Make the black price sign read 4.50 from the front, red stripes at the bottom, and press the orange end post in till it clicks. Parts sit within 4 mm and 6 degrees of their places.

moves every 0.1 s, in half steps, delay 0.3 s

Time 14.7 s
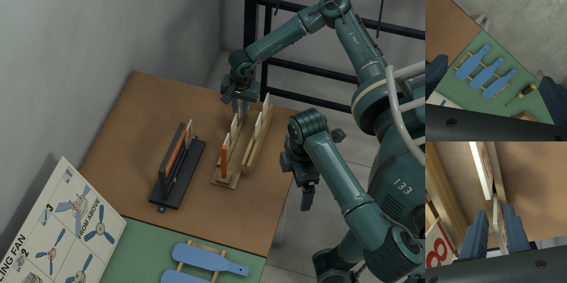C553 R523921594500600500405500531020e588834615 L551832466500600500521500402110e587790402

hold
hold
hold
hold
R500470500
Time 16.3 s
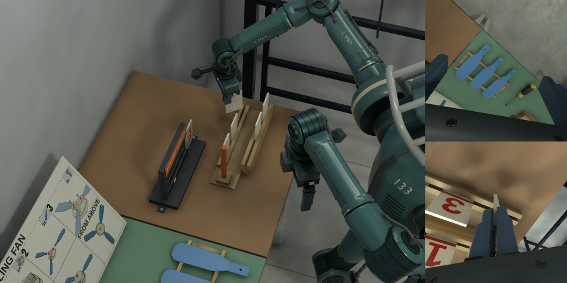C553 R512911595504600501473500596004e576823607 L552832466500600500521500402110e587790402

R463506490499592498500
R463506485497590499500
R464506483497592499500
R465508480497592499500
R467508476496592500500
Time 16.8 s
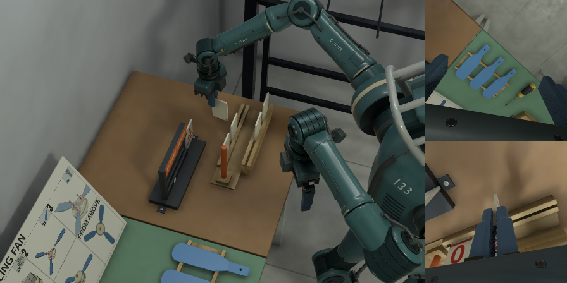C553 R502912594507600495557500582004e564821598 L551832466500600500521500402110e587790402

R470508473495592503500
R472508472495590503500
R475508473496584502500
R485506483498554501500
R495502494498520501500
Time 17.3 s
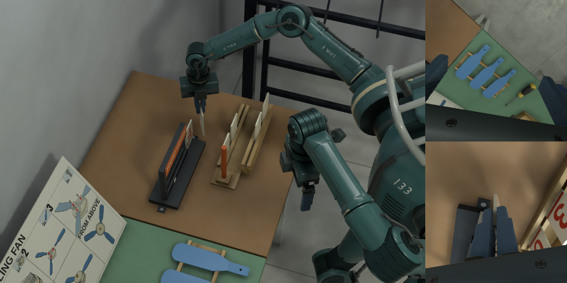C553 R493915587501599488600500509004e557821591 L551832466500600500521500402110e587790402

hold
hold
hold
hold
hold
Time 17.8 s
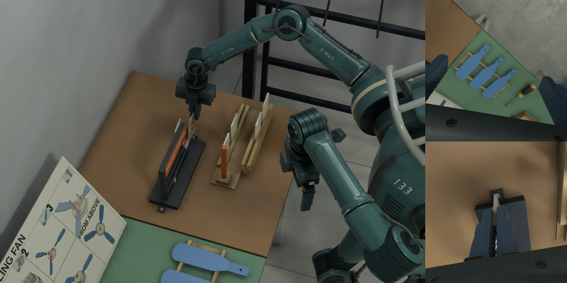C553 R489916584495599486595500468004e555820588 L552832466500600500521500402110e587790402

hold
hold
hold
hold
R496500484e496502497
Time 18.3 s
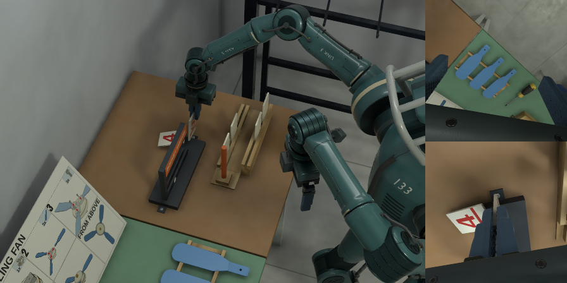C553 R489916584495599486595500468004e555820588 L552832466500600500521500402110e587790402

R491500469e491502491
R487500462
R486500464499500498500
R491502473
R493506479504500498500
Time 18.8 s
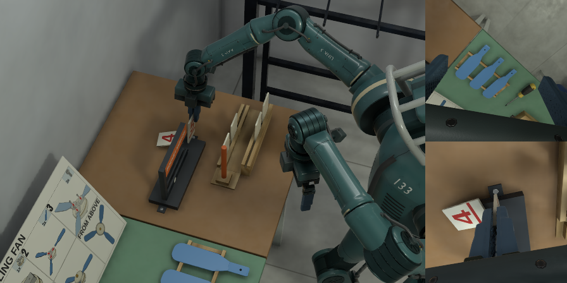C553 R488916580495599486595500468004e554820587 L552832466500600500521500402110e587790402

R493500477514500497500
R490492472521500493500e477486451
R487494462517500493500e475498457
R486496460510500497500e484504473
R491496473e491504487
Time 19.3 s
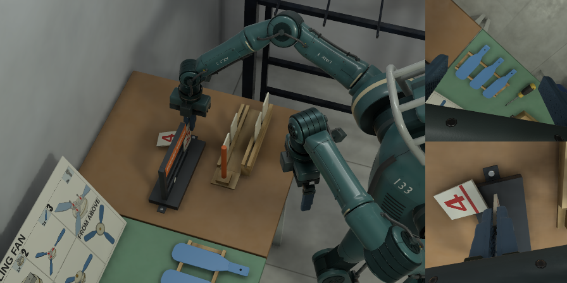C553 R486916573497600491595500468004e550819580 L552832466500600500521500402110e587790402

Re496502497
hold
hold
R499500498500500500512
hold
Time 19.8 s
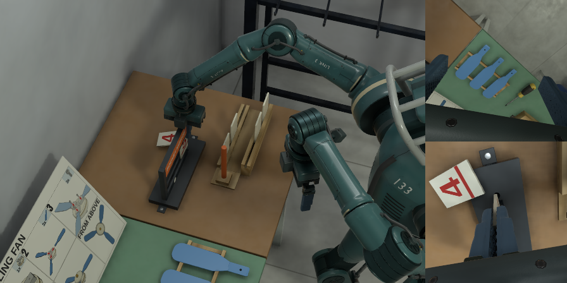C553 R483915566500600499595500468004e546819574 L551832466500600500521500402110e587790402

hold
hold
R502496504500500500518
R508476520e516492526
R513454538502494499500e528486542
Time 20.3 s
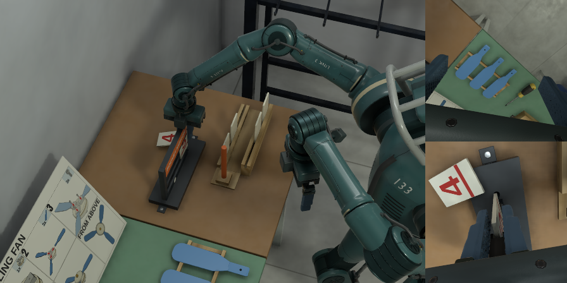C553 R483915565500600499595500468016e546819574 L552832466500600500521500402110e587790402

R514454536501462497500
R516468521501426497500
R519480506501410497500
R523486497501408497500
R527492491500406500500
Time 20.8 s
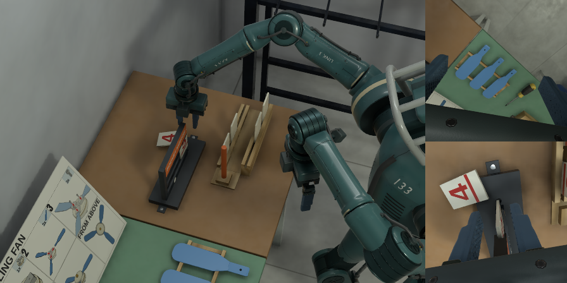C553 R485907571500600500598500480034e551817580 L552832466500600500521500402110e587790402

R528496485500408500500
R529498483501410497500
R528500481501408497500
R527502479500408500500
R529504478499408498500
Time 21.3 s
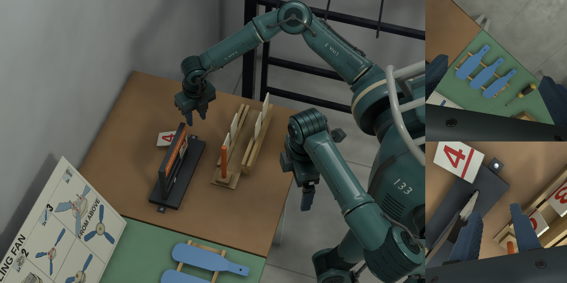C553 R492903570500600500578500562034e557815587 L552832466500600500521500402110e587790402

R529502478499410498500
R527502477499408498500
R527504477500408500500
R527504479502408499500e511512517
R527502479501408497500
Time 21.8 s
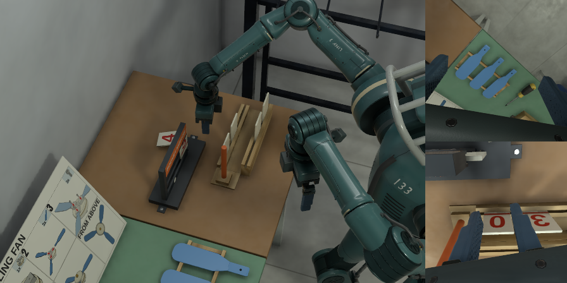C553 R500904564500600500503500600034e561815592 L551832466500600500521500402110e587790402

R527504479499408498500
R527504477499410498500
R525504478499414498500
R515502485499446498500
hold
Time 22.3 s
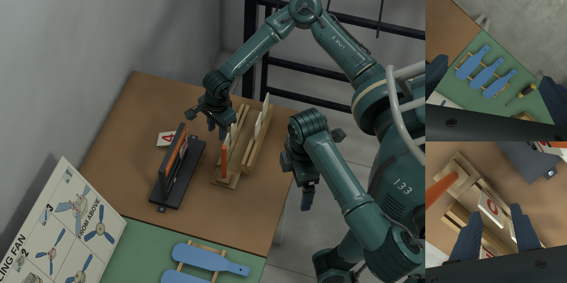C553 R507904559500600500425500566034e564817596 L551832466500600500521500402110e587790402

R502500499500498500500
hold
hold
R502534504500502500500
R502568504500504500486
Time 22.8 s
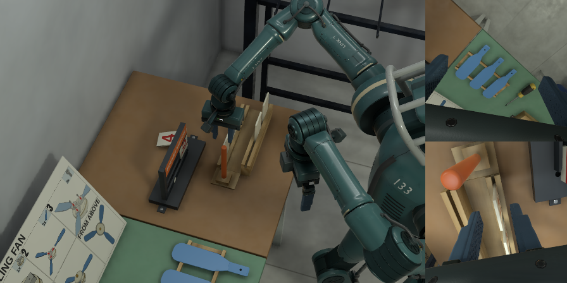C553 R511905555500600500405500530034e565818597 L551832466500600500521500402110e587790402

R503578501e473516482
R500564500e475512482
R501538502e486508489
Re496502497
hold
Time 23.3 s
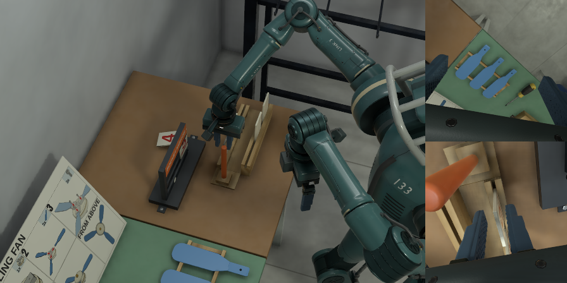C553 R511916556500600499405500532020e561820595 L551832466500600500521500402110e587790402

R500500500498500501480
hold
hold
hold
hold
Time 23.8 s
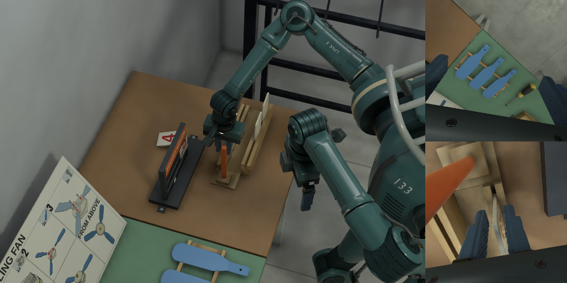C553 R511921556500600499405500532018e559822594 L552832466500600500521500402110e587790402

hold
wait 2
R500470500
R498444501500506500500
R493448508502538499500
R489466517504574498500
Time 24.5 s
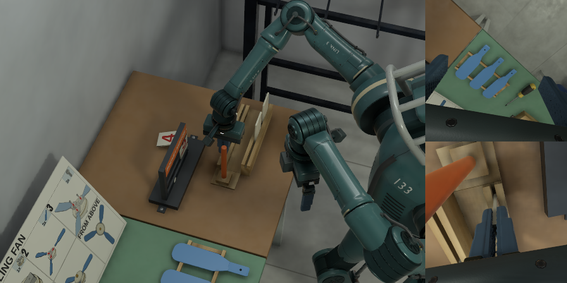C553 R511921556500600499405500532004e559822594 L551832466500600500521500402110e587790402

R481480524504588498500
R478486527504590498500
R477492530504592498500
R477496530502592499500
R477500530501590497500
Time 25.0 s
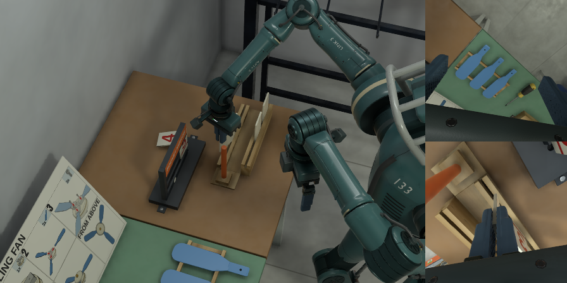C553 R509910559501600500429500570004e562816594 L551832466500600500521500402110e587790402

R477502530501590497500
R479504529501592497500e489508492
R479506529499592498500
R477508530497592499500
R476508528497590499500
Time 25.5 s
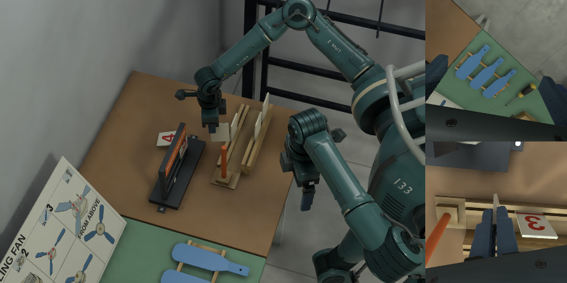C553 R502910567505600500508500600004e559815590 L551832466500600500521500402110e587790402

R478510527497590499500
R476510528497592499500
R476512528496592500500
R478514527496590500500
R476514528496590502500
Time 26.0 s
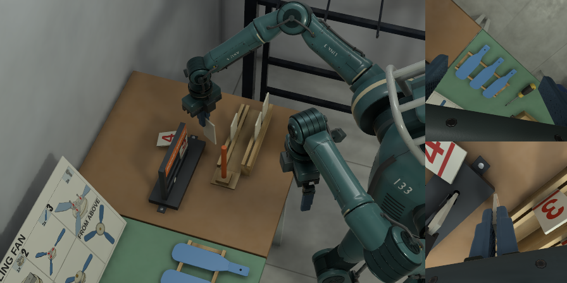C553 R496912575505600493581500558004e556817589 L551832466500600500521500402110e587790402

R477512525496584502500
R486508516496554502500
hold
hold
hold
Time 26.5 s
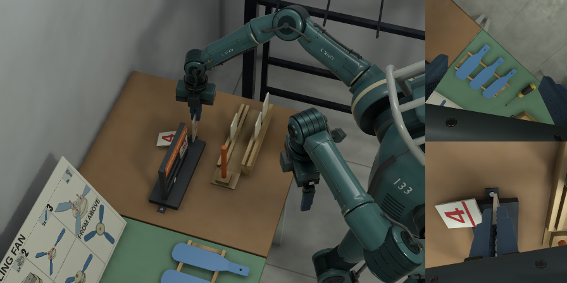C553 R489916583497599488597500476004e554820587 L551832466500600500521500402110e587790402

R494500485
R491500469500500500500
R488500463
R489500465
R491504473e493504490
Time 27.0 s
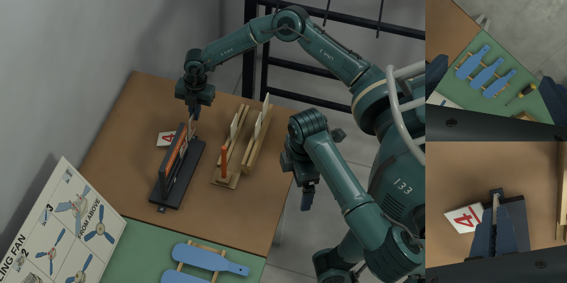C553 R489916582496599487595500469004e554820586 L552832466500600500521500402110e587790402

R493506479502500499500e492504488
R492498480512500496500e481494467
R490492472523500493500e475490452
R487492462520500494500e478496457
R488496459510500497500e484504473
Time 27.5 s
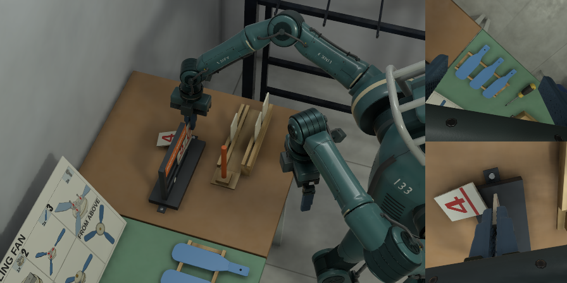C553 R486917574496599488595500468004e551820582 L552832466500600500521500402110e587790402

R491498473
hold
hold
hold
R499500498500500500512
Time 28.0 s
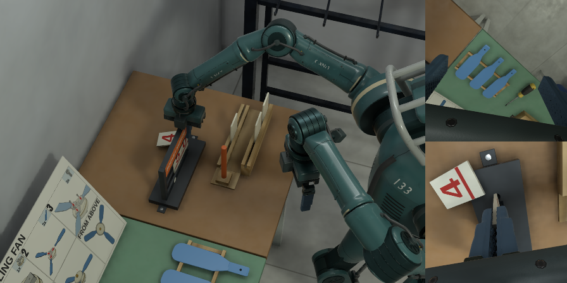C553 R483915566500600501595500468004e546819573 L551832466500600500521500402110e587790402

hold
hold
R499498498
R500500500498500501500
R503504510487500505500
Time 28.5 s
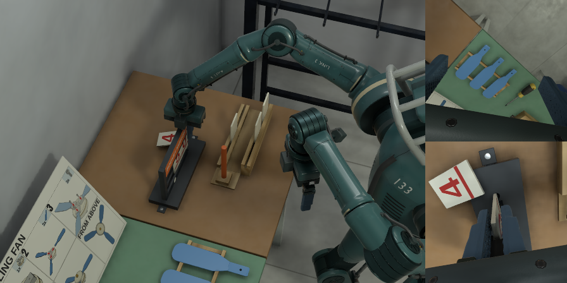C553 R483915565500600500595500469017e546819573 L552832466500600500521500402110e587790402

R507510521475500508500
R509514527467500510500
R509512522469500509500
R505506513481500507500
R502502504493500504500
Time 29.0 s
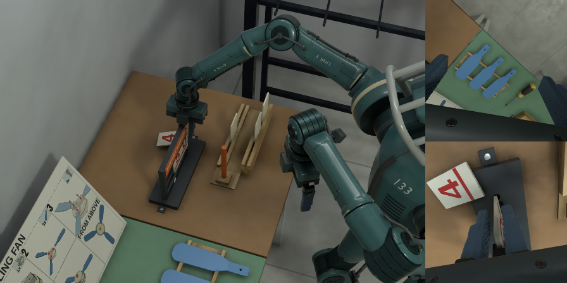C553 R484916568496599487595500468016e549821579 L552832466500600500521500402110e587790402

hold
R500500500500500500484
hold
hold
hold
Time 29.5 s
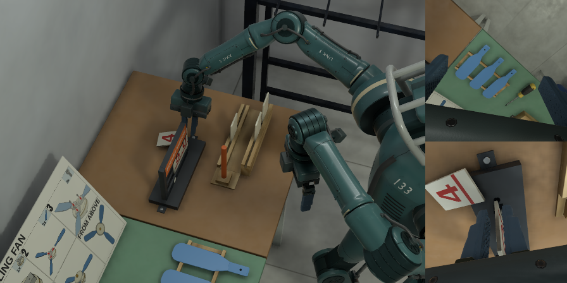C553 R485917570492597475595500468016e554825588 L551832466500600500521500402110e587790402

R499500498
R495500487
R492500475
R489500470
R490500472
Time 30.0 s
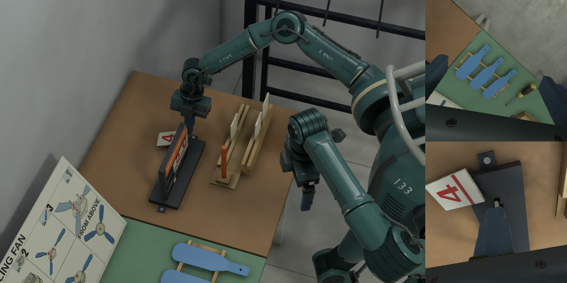C553 R485917570492597475595500468000e553825588 L552832466500600500521500402110e587790402

R493500483
hold
hold
R510484524
R519468542500500500540
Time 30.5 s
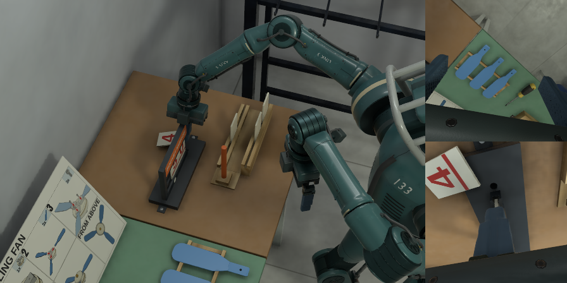C553 R483918564492597476595500468000e551825585 L551832466500600500521500402110e587790402

R532456526504500498540
R542450499509500495540
R551446472513500495536e533438503
R557446457513500495500e532432492
R558448452513500495500e529432483
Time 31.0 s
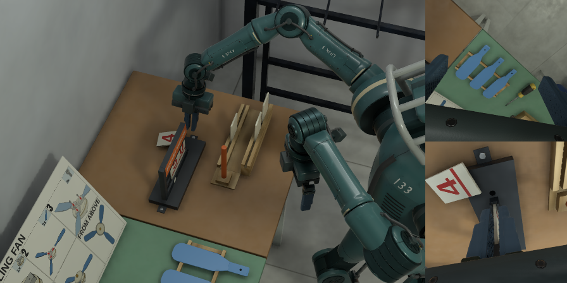C553 R488910569492597477595500468013e556820589 L552832466500600500521500402110e587790402

R558452447514500493500e525448487
R556458439514500493500e521466493
R551462433513500495500e512474489
R543470426513500495500e498484483
R531478425512500494500e485496481
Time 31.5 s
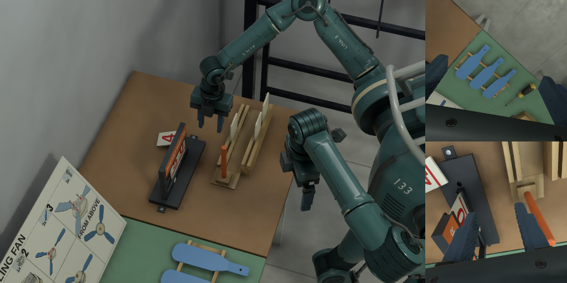C553 R503896557497599490595500469044e564804587 L552832466500600500521500402110e587790402

R518490452e486504487
R507498483502500499500e495502496
hold
hold
R498528501499500498500
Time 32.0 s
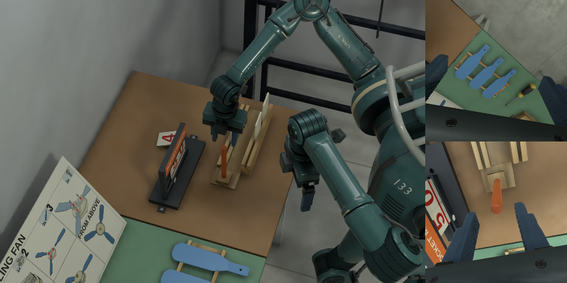C553 R512890541500600500595500469044e564800584 L551832466500600500521500402110e587790402

R496558502496500497486
R496574502
R498574501
R502548499
hold
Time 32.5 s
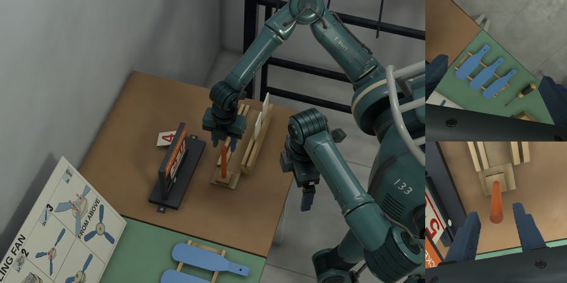C553 R512898542501600499595499469036e561802583 L551832466500600500521500402110e587790402

hold
R500498500500500500470
hold
hold
hold
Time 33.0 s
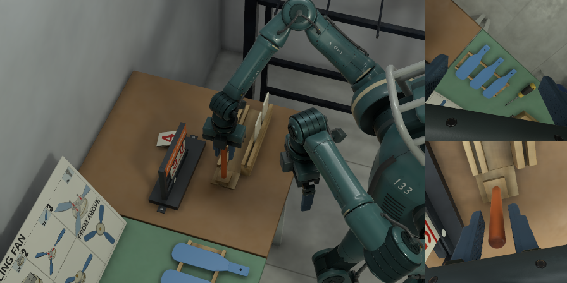C553 R512907541501600498595499468030e557806581 L552832466500600500521500402110e587790402

hold
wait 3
R500470500
R497442504e524484517
R485450523496500502500
R468474546492500502500
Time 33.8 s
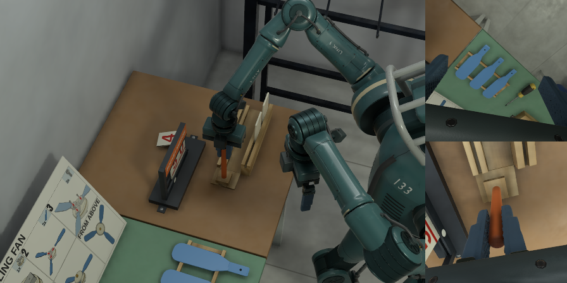C553 R512907541501600499595498468015e557806581 L551832466500600500521500402110e587790402

R454496564488500504500
R447506572487500505500
R447512575488500506500
R447516575488500506500
R447522572488500506500
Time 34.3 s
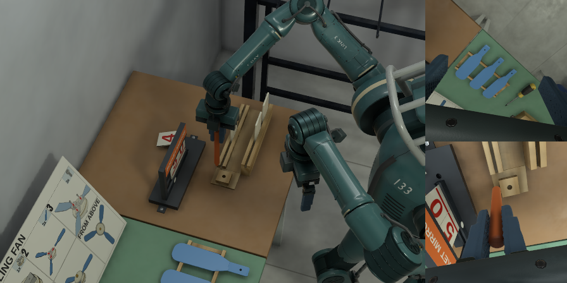C553 R505897550499600493595499469015e563807589 L551832466500600500521500402110e587790402

R452524568489500506500
R471514540
R490504512499500503500
R500498500
hold
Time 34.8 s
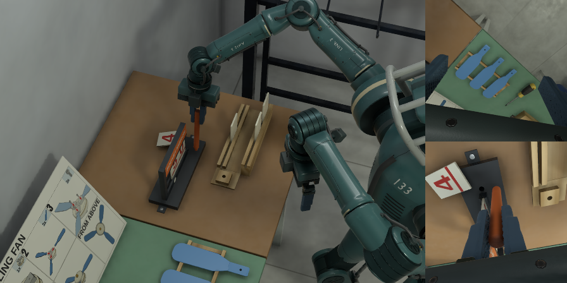C553 R491902570494598481595499469015e562819595 L551832466500600500521500402110e587790402

R497500499
R482504496
R469506493498502501500
R477508494
R490510498500500500500
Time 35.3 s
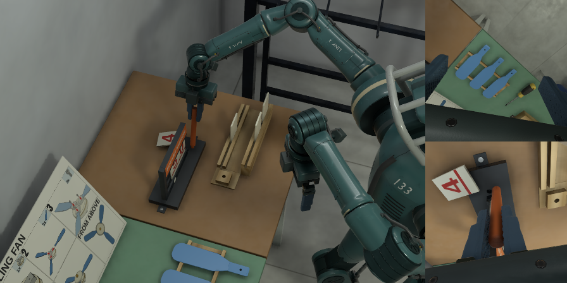C553 R489902571493598480595500469015e561820595 L552832466500600500521500402110e587790402

R498506501504500498500
R499502498508500498500
R494500485518500495500
R491502473527500491500e464486449
R493502479520500494500
